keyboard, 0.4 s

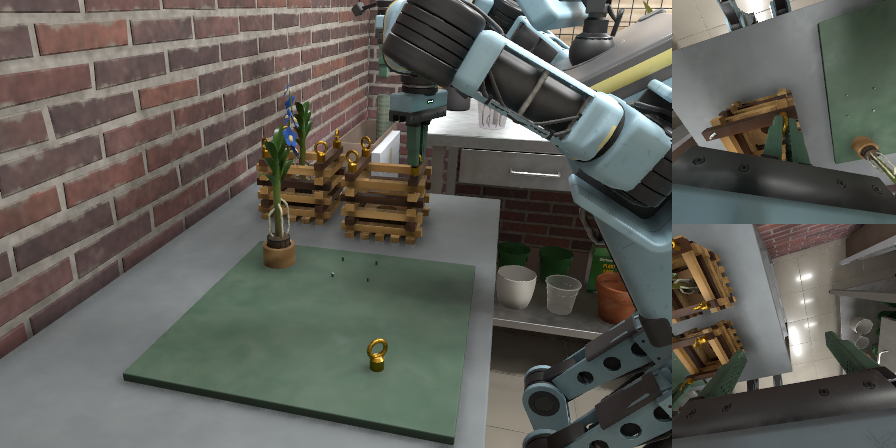R 126 146 1373, 0 100 0, 29 0 96, 110. L 148 267 1015, 0 100 0, -70 0 -72, 7. Base. Camera 433, 0 36 93, 100 0 0

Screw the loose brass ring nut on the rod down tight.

L> e2 x7
